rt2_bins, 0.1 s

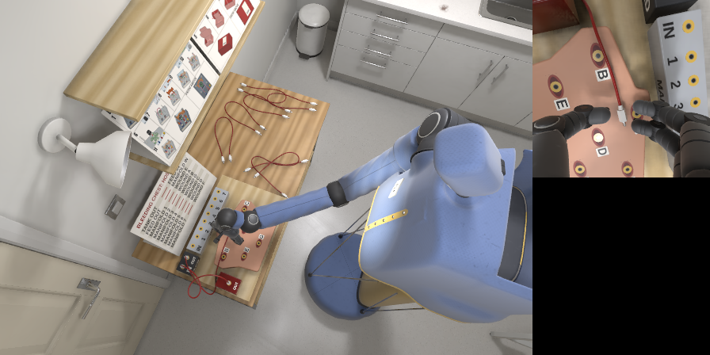R 687 176 892, 7 4 -100, 96 -28 6, 31, tips 0 -27 158, 15 26 160, -15 26 160. Base. Camera 389 439 2438, 14 -35 -93, -93 -37 0

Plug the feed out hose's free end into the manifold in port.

0 129 129 127 128 128 129 210 128 127 128 128 128 128 128 129 128 128 128 128
